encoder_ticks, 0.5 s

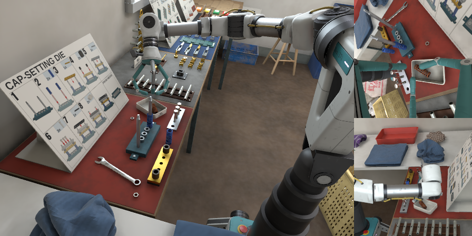R joints 73 50 -78 67 -64 87 -102, 562 -195 68, -25 56 -79, 33 -72 -61, 35, tips 0 -24 167, 21 12 167, -21 12 167. Torso joints 312. Base. Camera 313 575 597, 15 -79 -60, -96 -25 9
2874,2613,1161,2810,1323,3041,888,35,0,-24,167,21,12,167,-21,12,167,312,0,0,2048

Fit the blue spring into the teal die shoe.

3038,2572,1123,3186,1103,3056,1280,35,0,-24,167,21,12,167,-20,11,167,312,0,0,2048
